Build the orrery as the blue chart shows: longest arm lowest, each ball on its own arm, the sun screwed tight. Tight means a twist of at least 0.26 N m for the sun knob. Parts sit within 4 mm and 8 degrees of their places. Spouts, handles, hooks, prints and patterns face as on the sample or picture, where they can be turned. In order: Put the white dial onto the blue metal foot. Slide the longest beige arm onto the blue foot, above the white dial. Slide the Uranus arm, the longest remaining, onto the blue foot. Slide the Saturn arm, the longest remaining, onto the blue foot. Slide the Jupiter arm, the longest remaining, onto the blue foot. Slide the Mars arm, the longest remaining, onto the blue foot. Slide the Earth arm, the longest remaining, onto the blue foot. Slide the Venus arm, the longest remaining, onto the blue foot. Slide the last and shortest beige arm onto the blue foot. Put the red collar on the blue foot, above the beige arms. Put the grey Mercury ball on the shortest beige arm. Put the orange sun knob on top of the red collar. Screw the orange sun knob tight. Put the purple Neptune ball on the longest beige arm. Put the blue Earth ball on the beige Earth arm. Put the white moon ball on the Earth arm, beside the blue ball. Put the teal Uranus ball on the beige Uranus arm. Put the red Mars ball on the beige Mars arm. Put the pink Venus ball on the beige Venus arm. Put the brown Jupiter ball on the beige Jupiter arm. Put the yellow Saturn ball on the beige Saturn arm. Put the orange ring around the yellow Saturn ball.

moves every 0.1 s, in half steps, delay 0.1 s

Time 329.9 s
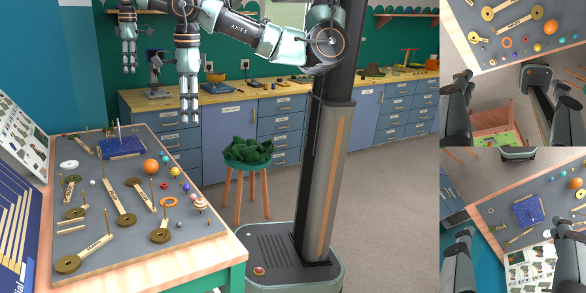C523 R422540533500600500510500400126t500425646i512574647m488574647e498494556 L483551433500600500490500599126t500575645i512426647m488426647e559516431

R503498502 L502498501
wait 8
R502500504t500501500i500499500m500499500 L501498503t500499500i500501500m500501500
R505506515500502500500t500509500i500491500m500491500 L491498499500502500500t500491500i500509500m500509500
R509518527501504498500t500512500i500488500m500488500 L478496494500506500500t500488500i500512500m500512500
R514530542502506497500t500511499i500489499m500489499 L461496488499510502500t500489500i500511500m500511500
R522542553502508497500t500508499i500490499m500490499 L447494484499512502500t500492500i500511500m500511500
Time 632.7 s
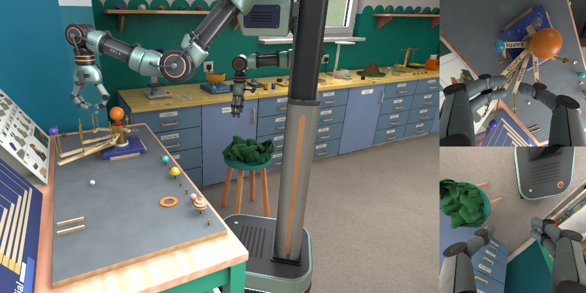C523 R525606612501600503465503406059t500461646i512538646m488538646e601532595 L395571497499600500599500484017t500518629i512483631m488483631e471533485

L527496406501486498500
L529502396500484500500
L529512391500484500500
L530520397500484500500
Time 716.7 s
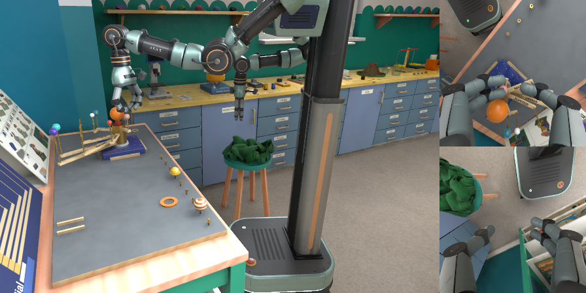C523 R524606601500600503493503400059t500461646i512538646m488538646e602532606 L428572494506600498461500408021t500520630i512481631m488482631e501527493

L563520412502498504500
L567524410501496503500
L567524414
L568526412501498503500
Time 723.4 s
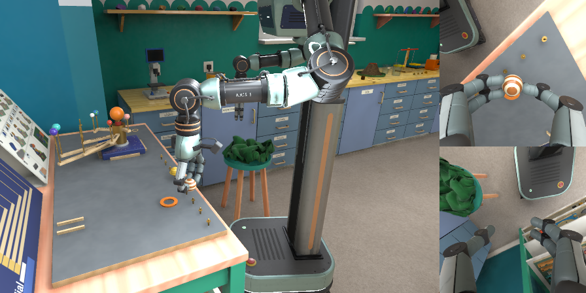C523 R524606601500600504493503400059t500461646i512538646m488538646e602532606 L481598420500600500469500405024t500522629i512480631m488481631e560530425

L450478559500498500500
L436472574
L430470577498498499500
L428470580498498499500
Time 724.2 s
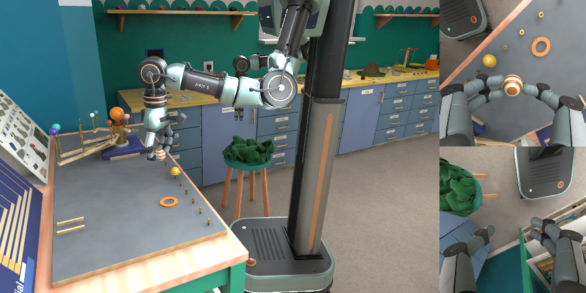C523 R524606601500600504493503400059t500461646i512538646m488538646e602532606 L458589446500600500471500404024t500522629i512480631m488481631e536543451

L476488528
L491494511
hold
hold
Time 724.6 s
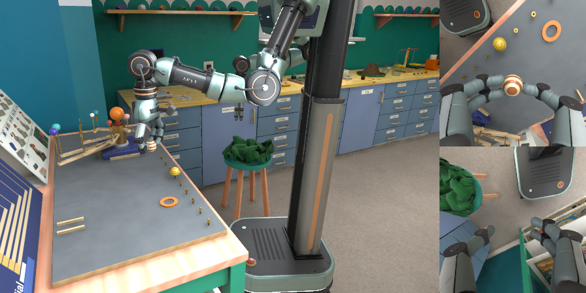C523 R524606601500600503493503400059t500461646i512538646m488538646e602532606 L451586453500600500472500404024t500522629i512480631m488481631e529543459

hold
hold
hold
L503498499
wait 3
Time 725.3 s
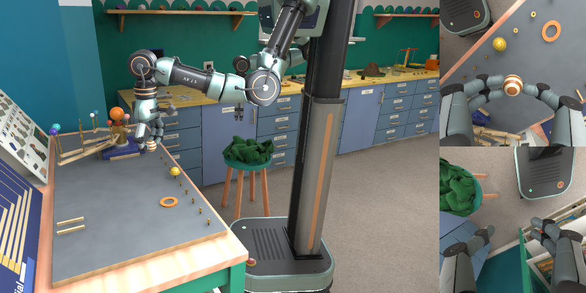C523 R524606601500600503493503400059t500461646i512538646m488538646e602532606 L452586453500600500472500404024t500522629i512480631m488481631e529543459

B504500500
B516501500
L500500500 B533502500
B547503500
B553503500
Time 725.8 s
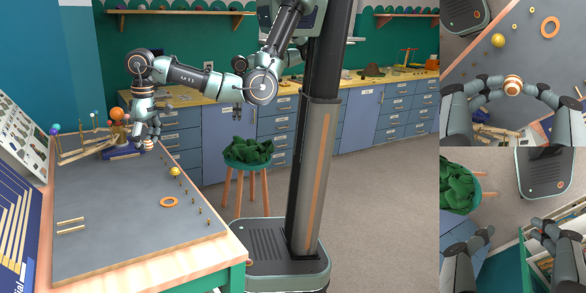C523 R518606600499600503493503400059t500461646i512538646m488538646e591532605 L445585452499600500472499404024t500522629i512480631m488481631e518543457

B552503499
B542503499
B524502500
hold
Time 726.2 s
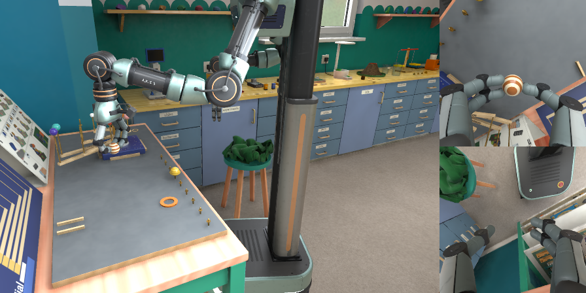C523 R495606597500600504492504400059t500461646i512538646m488538646e574532602 L422587449501600500472500404024t500522629i512480631m488481631e501544455

hold
hold
hold
hold
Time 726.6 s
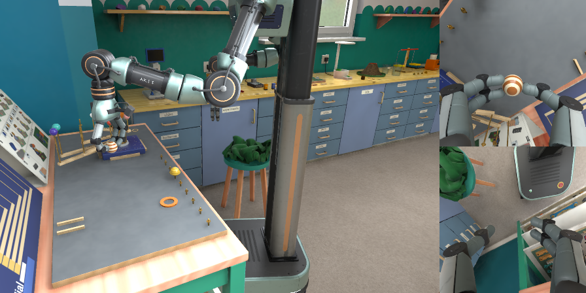C523 R498606598499600503492503400059t500461646i512538646m488538646e575532603 L425585449499600500472500404024t500522629i512480631m488481631e501543455

hold
hold
hold
hold
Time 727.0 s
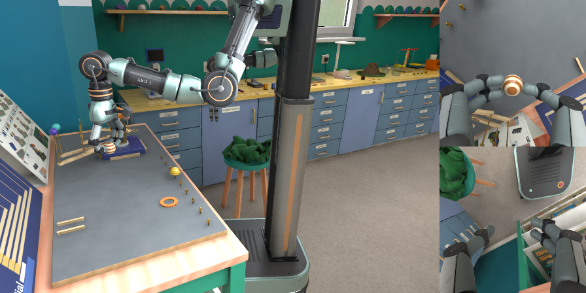C523 R496606597500600503492503400059t500461646i512538646m488538646e574532603 L423586449500600500472500404024t500522629i512480631m488481631e501543455

hold
L492494509
L483490520
L468482537
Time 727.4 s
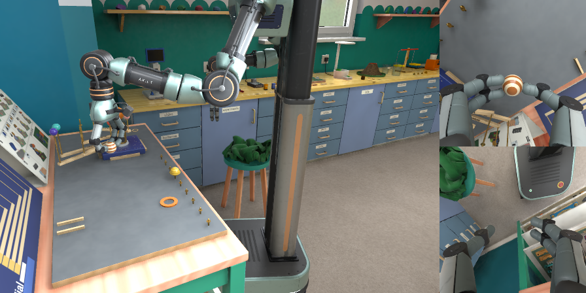C523 R496606597500600503492503400059t500461646i512538646m488538646e574532603 L423586450500600500472500404024t500522629i512480631m488481631e500543456

L455474555500498500500
L441466570
L434462577500496500500
L430462579
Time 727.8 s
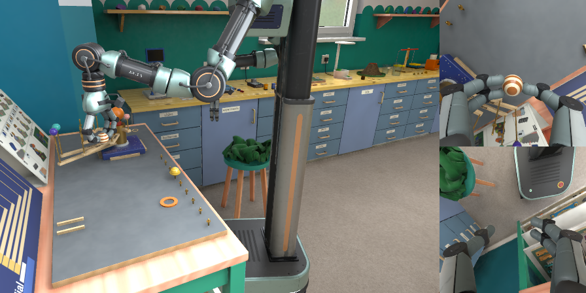C523 R496606597500600504492503400059t500461646i512538646m488538646e574532602 L414581460500600500473500404024t500522629i512480631m488481631e491541465

L428462580
L429460581499498502500
L433462576499496502500
L437464572
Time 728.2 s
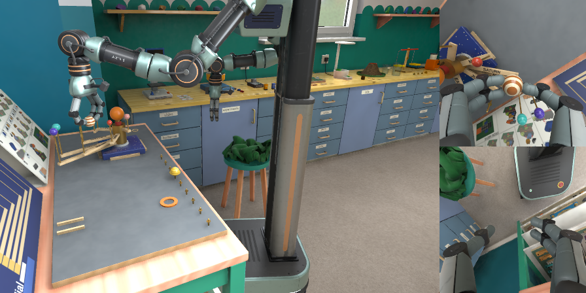C523 R496606598500600503492503400059t500461646i512538646m488538646e574532602 L399574476501600500475500403024t500521629i512480631m488481631e477532478

L446470561
L461476544
L477484526
L493496512502498501500
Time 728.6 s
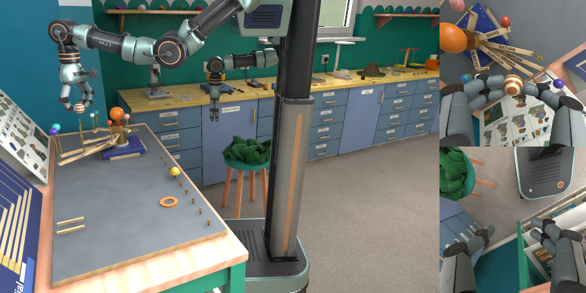C523 R496606598500600503492503400059t500461646i512538646m488538646e574532602 L387568489500600499476499403024t500521629i512480631m488481631e466520485

L498502503
hold
L501500498
hold
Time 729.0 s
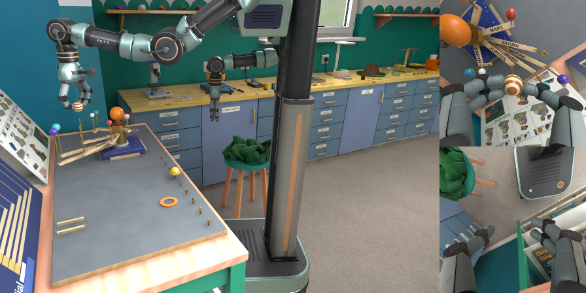C523 R496606598500600503492503400059t500461646i512538646m488538646e574532603 L386568490500600500477500403024t500521629i512480631m488481631e465518486

hold
hold
L503504499502502501500
L502510501503504502500
L502520501505506503500
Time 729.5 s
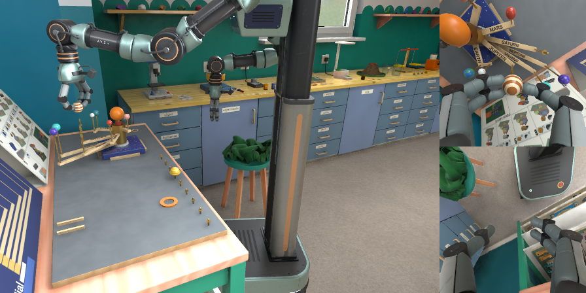C523 R496606598500600503492503400059t500461646i512538646m488538646e574532603 L386569491500600501476501403024t500521629i512480631m488481631e465519486

L502526501505504503500
L502528501504504500500
L500520500502502501500
L500514500
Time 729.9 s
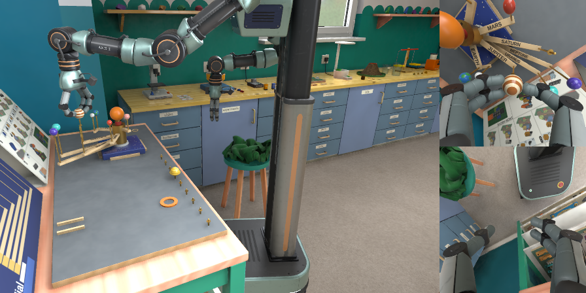C523 R496606598500600503492503400059t500461646i512538646m488538646e574532603 L386574491499600504473503404024t500521629i512480631m488481631e466520485

L503512499
L504510500
hold
hold
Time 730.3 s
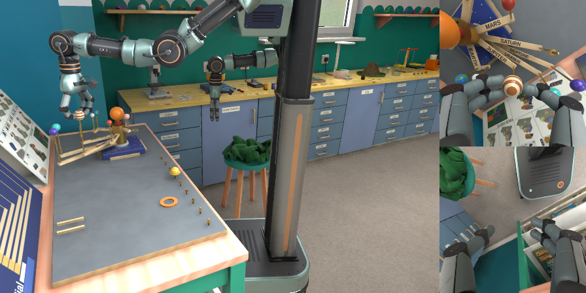C523 R496606598500600503492503400059t500461646i512538646m488538646e574532603 L386576491498600504473503404023t500521629i512480631m488481630e466520485

hold
Lt500494498i500507498m500505497
L503500499t500490495i500511495m500509495
Lt500486493i500514494m500512494
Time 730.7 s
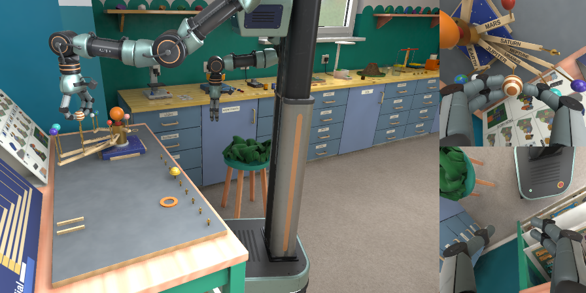C523 R496606598500600503492503400059t500461646i512538646m488538646e574532603 L385576491498600504473503404023t500521629i512480631m488481630e466520485

hold
Lt500485493m500513494
L503502499t500486493
L503506499
L503510499
L503512499
L503512499
hold
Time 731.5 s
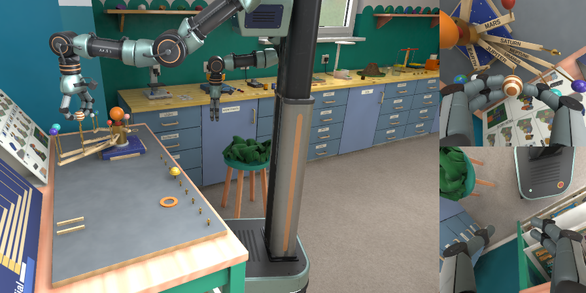C523 R496606598500600503492503400059t500461646i512538646m488538646e574532603 L385577491498600504473503404023t500521628i512480631m488482630e466520485

Lt500487494i500513494m500512494
hold
L503506499501500498500
L503510499500500493500
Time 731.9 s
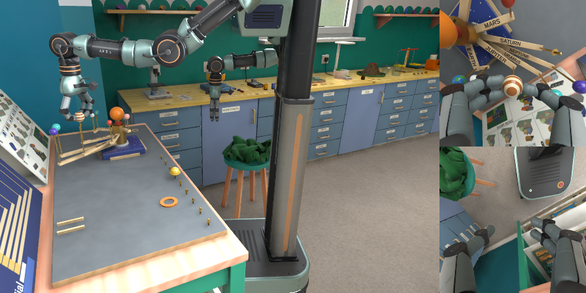C523 R496606598500600503492503400059t500461646i512538646m488538646e574532603 L385577491498600504473503404023t500521628i512480631m488482630e466520485

L503514499500500488500
L503520499499500490500
L503526499
L505526499
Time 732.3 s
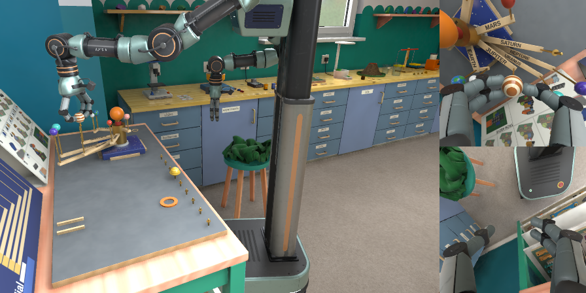C523 R496606598500600503492503400059t500461646i512538646m488538646e574532603 L385579491503600504473504404023t500521628i512480631m488482630e462515484

L505524499
hold
hold
hold
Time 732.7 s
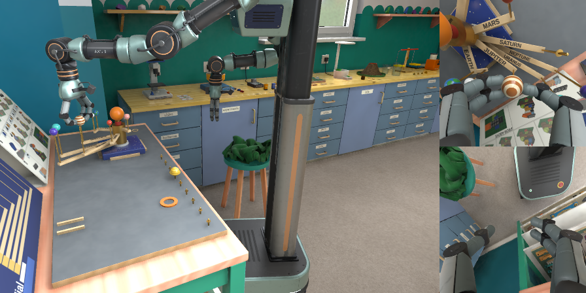C523 R496606598500600503492503400059t500461646i512538646m488538646e574532603 L385581491503600503473504404022t500521628i512480630m488483630e462515484

Lt500490496i500511496m500508496
Lt500496499i500504499m500503499
Lt500501500i500500501m500499500
Lt500502500i500498500m500498500
